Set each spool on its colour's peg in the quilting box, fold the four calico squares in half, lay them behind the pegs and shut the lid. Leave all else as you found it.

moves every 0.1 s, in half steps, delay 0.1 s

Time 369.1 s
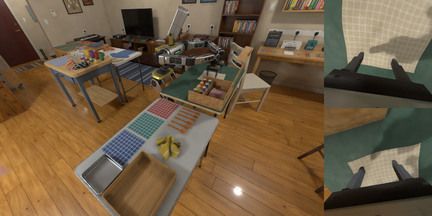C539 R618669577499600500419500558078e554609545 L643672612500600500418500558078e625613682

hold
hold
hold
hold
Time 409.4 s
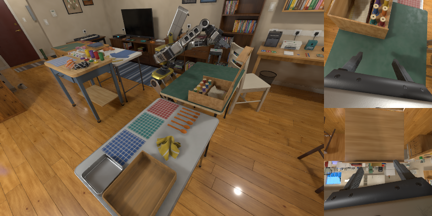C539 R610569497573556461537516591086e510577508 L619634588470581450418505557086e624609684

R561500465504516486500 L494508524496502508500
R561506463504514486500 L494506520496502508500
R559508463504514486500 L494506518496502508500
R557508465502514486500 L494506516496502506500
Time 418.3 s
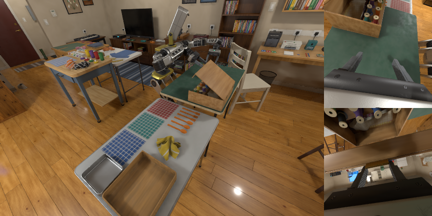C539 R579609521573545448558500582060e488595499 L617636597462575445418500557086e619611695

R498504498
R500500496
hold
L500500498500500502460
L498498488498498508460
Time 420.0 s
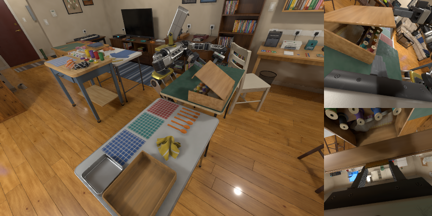C539 R579611521573545448558500582060e488595499 L613630569438538432422463551000e626619675

L495488450494492528500
L495490454494494526500
L491492458494496522500
L489494462496496514500
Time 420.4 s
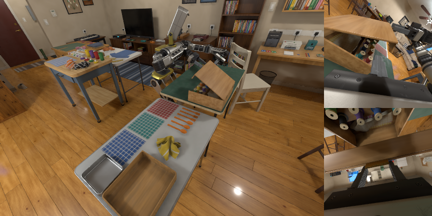C539 R579611521573545448558500582060e488595499 L612628559435522427428451549000e626625668

L485494464498498506500
L483496464
L481496464
L481496466
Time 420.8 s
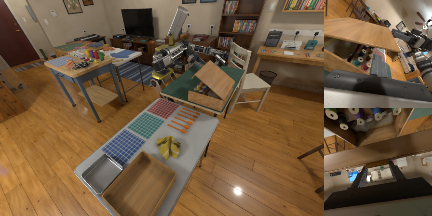C539 R579611521573545448558500582060e488595498 L608627551435518426430448549000e626627661

L480496470
L488498482
hold
hold
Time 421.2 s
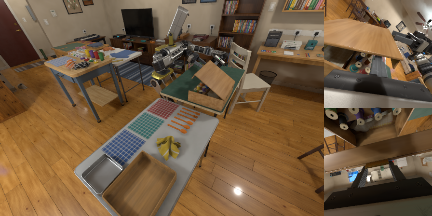C539 R579611521573545448558500582060e488595499 L605626546435518426430448549000e626627656

hold
L502496498
L504492496
L504490496
L504490496
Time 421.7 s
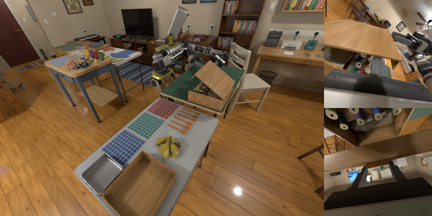C539 R579611521573545448558500582060e488595498 L606625546435518426430448549000e626627656

hold
hold
hold
R500500498
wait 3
R500500498500500500514
hold
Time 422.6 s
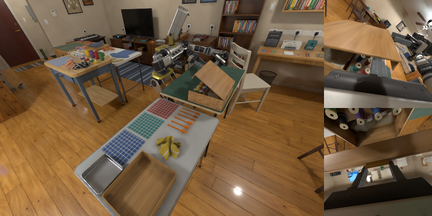C539 R579610521573545448558500582060e488595499 L606625545435518427430448549000e626626655

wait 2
R500500502
hold
R500500500502500502500
R500502500504500506500
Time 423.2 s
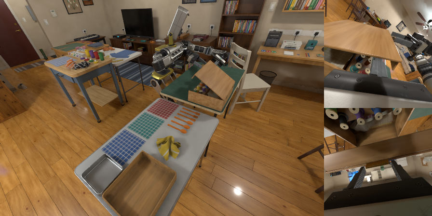C539 R578610521573545448558500582074e488595498 L606625545435518427430448549000e626626655

R498502500506500510500
R496504502508500512500
R496506502510500514500
R496504502510500514500
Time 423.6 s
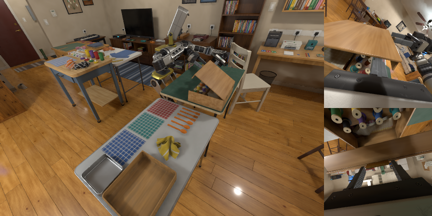C539 R578611521569553451558500582074e488594499 L606625545435518426430448549000e626626655

R496504504510500514500
R496504504510500512500
R496504502510500512500 L500498498
R496504502510500514500
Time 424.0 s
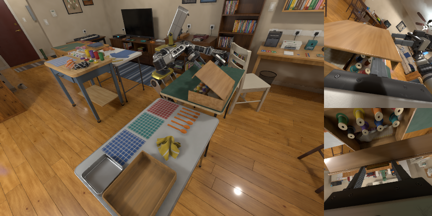C539 R577612522564563455558500582074e490593499 L606624545435518426430448549000e626626655

R498504502510500514500
R498504502510500514500
R498504500510500512500
R498504500508500510500
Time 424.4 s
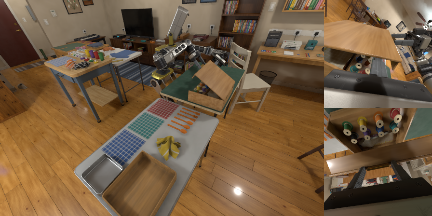C539 R577613522557572460558500582074e491591499 L606624545435518426430448549000e626626655

R498504502506500508500 L500498498
hold
R500500500
hold
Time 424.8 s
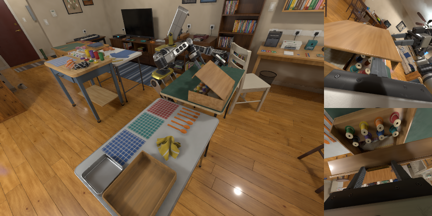C539 R576613522553576462558500582074e493591500 L606624545435518426430448549000e626626655

hold
R500500500500500500492
R498498500500500502460
R498498500500500500460
R498500500500500500490
R498500500500500500490
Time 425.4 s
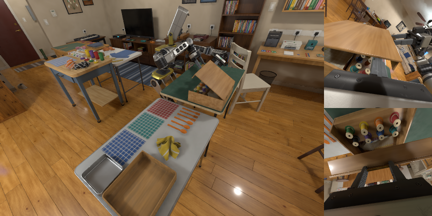C539 R576613522553576463558500582060e493591500 L606624545435518426430448549000e626626655

R498500500500500500490
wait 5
L506502512
L512506524
L516510532
L517510534
